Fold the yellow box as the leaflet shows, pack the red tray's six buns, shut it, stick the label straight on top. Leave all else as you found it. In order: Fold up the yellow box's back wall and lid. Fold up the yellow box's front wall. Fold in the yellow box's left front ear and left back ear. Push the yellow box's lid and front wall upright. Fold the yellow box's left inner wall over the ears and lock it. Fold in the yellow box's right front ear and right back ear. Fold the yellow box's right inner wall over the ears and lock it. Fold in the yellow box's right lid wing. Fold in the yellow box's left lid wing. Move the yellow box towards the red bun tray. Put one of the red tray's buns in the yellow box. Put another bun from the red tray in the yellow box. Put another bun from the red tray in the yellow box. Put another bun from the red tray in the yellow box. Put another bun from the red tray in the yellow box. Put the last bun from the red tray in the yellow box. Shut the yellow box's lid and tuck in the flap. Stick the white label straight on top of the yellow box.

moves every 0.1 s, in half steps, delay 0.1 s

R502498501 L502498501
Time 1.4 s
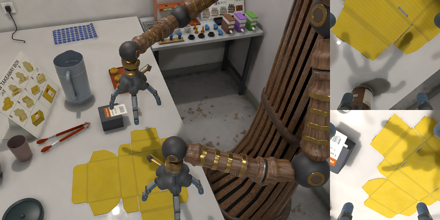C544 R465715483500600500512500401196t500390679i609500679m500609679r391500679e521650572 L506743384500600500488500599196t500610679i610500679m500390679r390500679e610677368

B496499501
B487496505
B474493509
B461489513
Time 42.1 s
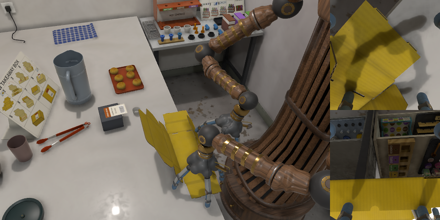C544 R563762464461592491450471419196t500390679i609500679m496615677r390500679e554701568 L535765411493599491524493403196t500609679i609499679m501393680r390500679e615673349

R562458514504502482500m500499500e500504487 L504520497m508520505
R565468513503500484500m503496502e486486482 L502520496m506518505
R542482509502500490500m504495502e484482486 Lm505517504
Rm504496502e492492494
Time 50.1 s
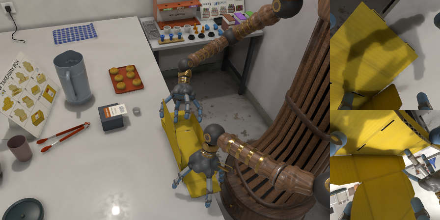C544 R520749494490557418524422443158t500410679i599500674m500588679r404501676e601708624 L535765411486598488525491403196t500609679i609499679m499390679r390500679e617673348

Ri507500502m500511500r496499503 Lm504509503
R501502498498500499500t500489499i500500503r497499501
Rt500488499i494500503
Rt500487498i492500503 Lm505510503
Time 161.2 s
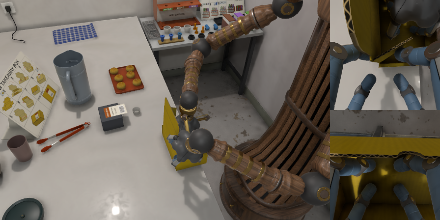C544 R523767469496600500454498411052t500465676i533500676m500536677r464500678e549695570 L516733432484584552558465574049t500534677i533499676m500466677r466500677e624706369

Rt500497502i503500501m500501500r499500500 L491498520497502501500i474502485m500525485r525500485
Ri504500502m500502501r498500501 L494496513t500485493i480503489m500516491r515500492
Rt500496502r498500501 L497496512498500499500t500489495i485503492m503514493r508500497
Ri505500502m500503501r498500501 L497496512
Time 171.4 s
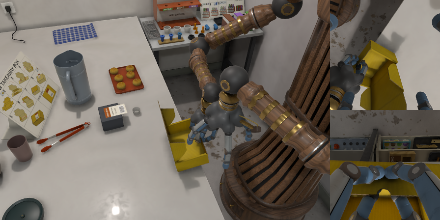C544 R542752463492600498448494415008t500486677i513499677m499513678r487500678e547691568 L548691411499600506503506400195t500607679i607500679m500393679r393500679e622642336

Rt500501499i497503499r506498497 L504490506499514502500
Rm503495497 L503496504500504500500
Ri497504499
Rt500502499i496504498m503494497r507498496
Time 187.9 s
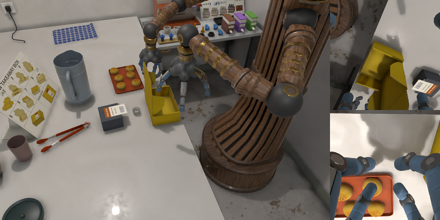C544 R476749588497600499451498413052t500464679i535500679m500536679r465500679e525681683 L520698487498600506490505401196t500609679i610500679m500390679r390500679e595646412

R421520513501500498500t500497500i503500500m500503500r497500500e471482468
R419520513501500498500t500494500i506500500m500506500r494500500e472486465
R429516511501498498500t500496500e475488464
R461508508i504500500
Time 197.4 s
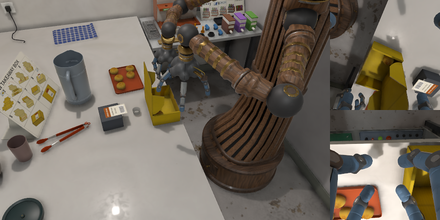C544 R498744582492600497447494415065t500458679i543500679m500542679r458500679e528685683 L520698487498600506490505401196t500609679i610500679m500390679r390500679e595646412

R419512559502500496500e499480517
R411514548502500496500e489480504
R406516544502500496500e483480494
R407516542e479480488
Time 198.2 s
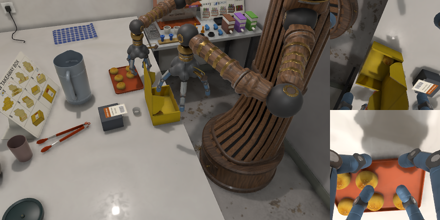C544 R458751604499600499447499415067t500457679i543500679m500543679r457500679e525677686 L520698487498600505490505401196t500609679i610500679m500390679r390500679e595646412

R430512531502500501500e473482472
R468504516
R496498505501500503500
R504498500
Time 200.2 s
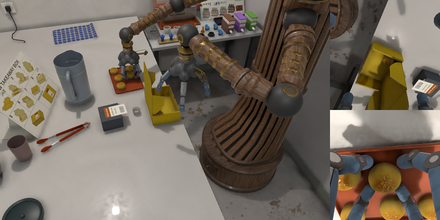C544 R444766611500600500448500415061t500459679i540500679m500540679r460500679e522679679 L520698487498600506490505401196t500609679i610500679m500390679r390500679e595645412

Rt500503500i497500500m500497500r503500500
Rt500505500i495500500m500495500r505500500
Rt500505500
Rt500505500i495500500m500495500r505500500
Rt500503499i496500499m500495499r504500499
Rt500503499i496500499r505500499
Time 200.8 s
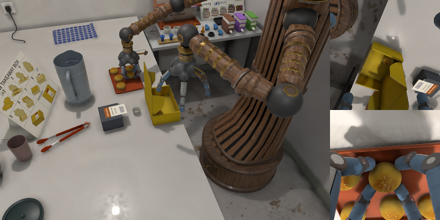C544 R444766611500600500448500415051t500465679i535500679m500535679r464500679e522680679 L520698487498600506490505401196t500609679i610500679m500390679r390500679e595646412

Rt500503499i496500499m500496499
hold
Rm500497499
Ri498500499r503500499
Rm500497499
Rt500501500
R502496501
R502482501e491488500
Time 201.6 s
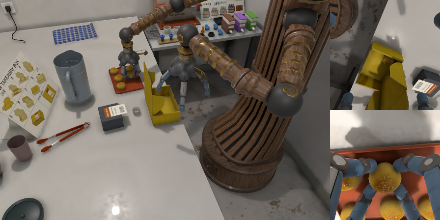C544 R445767611500600500448500415044t500468678i531500678m500531678r469500678e522680679 L520698487498600506490505401196t500609679i610500679m500390679r390500679e595646412

R503464499e491480505
R504442500i499500500m500499500r501500500e490476506
R512428497m499500500e492472512
R544444481499500502500i500500501r500499500
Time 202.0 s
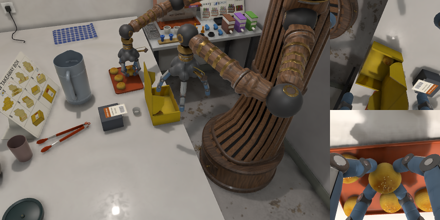C544 R445759611500600500448500415043t500468678i531500678m500531678r469500678e521676681 L520698487498600506490505401196t500609679i610500679m500390679r390500679e595645412

R577468463
R594482456499500502500
R596482457498500504500e518516513
R596484457r500501500e515514509
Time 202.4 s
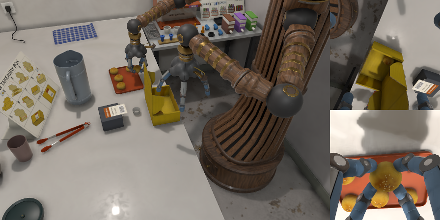C544 R459750604497600500448498415044t500468678i532500679m500531678r468499678e525677687 L520698487498600506490505401196t500609679i610500679m500390679r390500679e595646412

R594484456499500502500e512516503
R596484457499500502500m501500500
R594482456499500502500
R591484452499500502500
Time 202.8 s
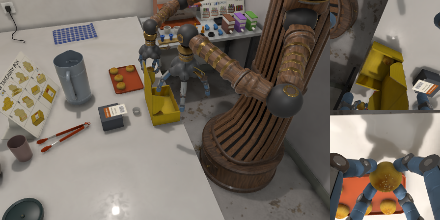C544 R480747595494600499448496415044t500468678i532500679m500531678r468500678e529680690 L520698487498600506490505401196t500609679i610500679m500390679r390500679e595646412

R585486447499500502500
R568490430498498504500e480516457
R554494415497498505500e468514436
R544494406500500504500e462514420
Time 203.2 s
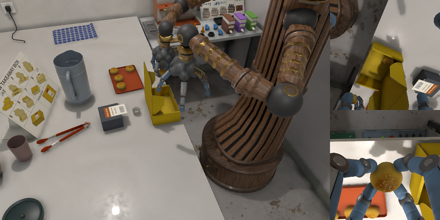C544 R497744582491600498448494415044t500468678i532500679m500532678r468500678e528684685 L520698487498600506490505401196t500609679i610500679m500390679r390500679e595646412

R536494404500500504500e462514411
R528496403501500503500e462510402
R518496402502500501500e461502395
R501498405503500504500e464494399
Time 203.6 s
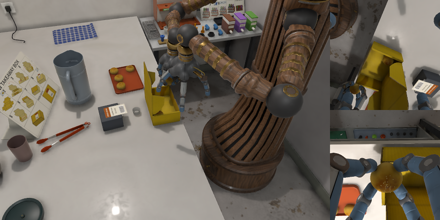C544 R505743561488599499448493415044t500468678i532500679m501532678r468500678e520687665 L520698487499600506490505401196t500609679i610500679m500390679r390500679e595646412

R482500412502500505500
R456504424501500507500
R439508438498500508500
R456504466497500507500
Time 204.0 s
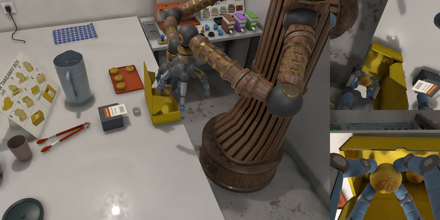C544 R501743541485599502448494415044t500468678i532500679m501532678r468500678e513685644 L520698486498600506490505401196t500609679i610500679m500390679r390500679e595645412

R483500494
hold
hold
hold
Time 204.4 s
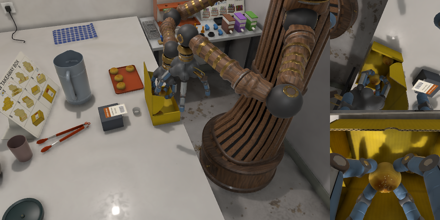C544 R496744536482598501448491415044t500468678i532500679m501532678r468500678e512684640 L520698487498600506490505401196t500609679i610500679m500390679r390500679e595645412

hold
hold
R500498504
hold
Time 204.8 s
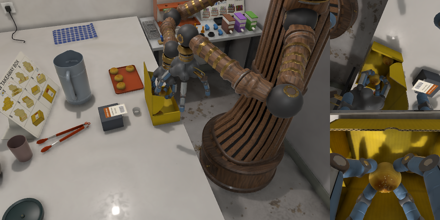C544 R496744536482598501448491415044t500468678i532500679m501532678r468500678e512684640 L520698486498600506490505401196t500609679i610500679m500390679r390500679e595646412

hold
hold
R490524513507500512500e495494496
R477548525511500523500e497496496
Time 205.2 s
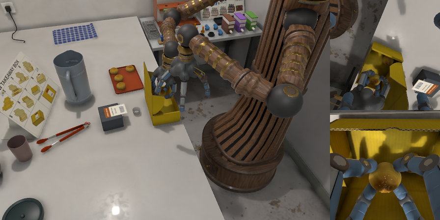C544 R495744537482598500448491415044t500468678i532500679m501532678r468500678e512684640 L520698486498600506490505401196t500609679i610500679m500390679r390500679e595646412

R474552527512502526500
R475546524511502523500
R483540518509500518500
R488532516507500514500
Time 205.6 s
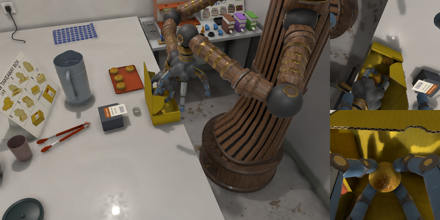C544 R489755542465593509449490414044t500468678i532500679m501532678r468500678e513684639 L520698486498600506490505401196t500609679i610500679m500390679r390500679e595646412

R489528515506500512500
R490526513504500511500t500499500i500500499
R494516508t500498500i502500499m499502500r498500500
R498504504501500503500t500494500i505500500m499506500r495500500
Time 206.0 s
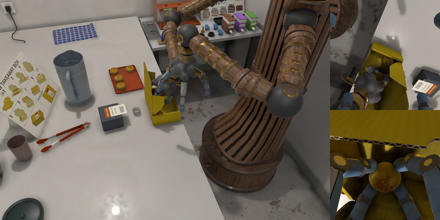C544 R486762545457589513450489414044t500468678i532500679m501532678r468500678e513686639 L520698486498600506490505401196t500609679i610500679m500390679r390500679e595646412

Rt500493500i507500500m500508500r493500500
Rr494500500
Ri504500500
R504494502498500499500
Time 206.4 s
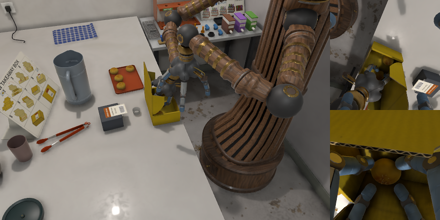C544 R485763545456589514450489414058t500461678i538500678m500538678r462500678e514686638 L520698486498600506490505401196t500609679i610500679m500390679r390500679e595646412

R512476494494500493500e495492502
R521458488492500485500e492488503
R526446482490500480500e495490502
R528442478489498477500e497492501
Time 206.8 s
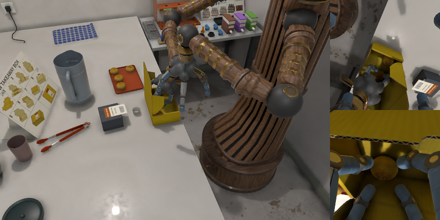C544 R488758543461591511450489414060t500460678i540500679m500540678r460500679e513685639 L520698486498600506490505401196t500609679i610500679m500390679r390500679e595646412

R529440476488498474500e497494501
R535442481487500472500e498498504
R550460515491500478500e508508526
R564480552495500487500e518518551
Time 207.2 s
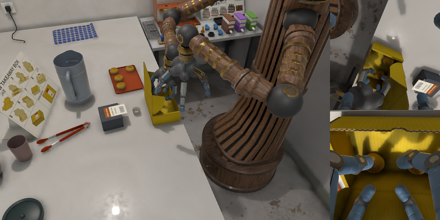C544 R495745538479598502448491415060t500460678i540500679m500540678r460500679e512684640 L520698486498600506490506401196t500609679i610500679m500390679r390500679e595646412

R555490575497500492500e526520572
R534496587499500493500e528514582
R510500596498500495500e532506592
R492504600497500496500t500498500i501500500m500501500r499500500e537502599
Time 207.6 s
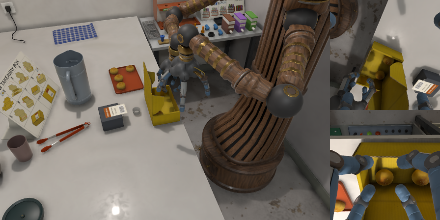C544 R506742552487599499448492415060t500460678i540500679m500540678r460500679e517687656 L520698487498600506490506401196t500609679i610500679m500390679r390500679e595646412

R479504601499500497500e537494595
R472504597500498496500t500497500i503500500m500503500r497500500e535488585
R465504594501496494500e531482574
R458506589503496493500e526480561
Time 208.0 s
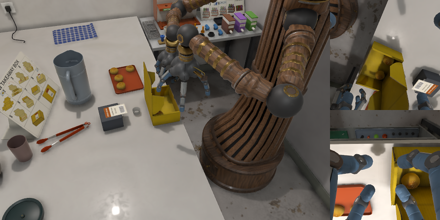C544 R502743573489599497449492414063t500458678i541500679m500541678r459500679e525686678 L520698487498600506490506401196t500609679i610500679m500390679r390500679e595646412

R441508563503498495500e507478532
R424510535503498495500
R411512511
R403510499501498498500
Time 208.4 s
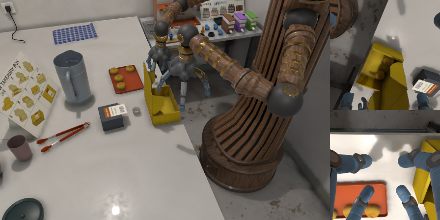C544 R489745587494600498451495413066t500457678i543500679m500543678r457500679e528682686 L520698487498600506490505401196t500609679i610500679m500390679r390500679e595646412

R405512495501496498500
R403512494501498498500e460476453
R403512494501498498500e460474450
R403512494e460478444
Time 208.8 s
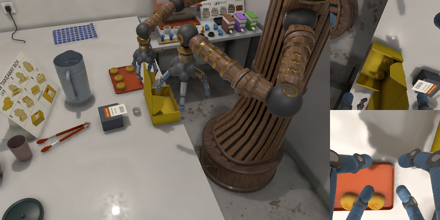C544 R467748586498600499452498412066t500457678i543500679m500543678r457500679e520678678 L520698487498600505490505401196t500609679i610500679m500390679r390500679e595646412

R404512492502498501500e463482438
R403512494500498500500e462480431
R401512493500496500500e463478425
R410510495e465478424
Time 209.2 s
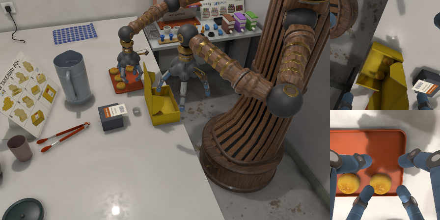C544 R445752585500600500454500411066t500457678i543500679m500543678r457500679e512673665 L520698487498600505490505401196t500609679i610500679m500390679r390500679e595645412

R447506495
R485500499501500503500
R502498501
hold
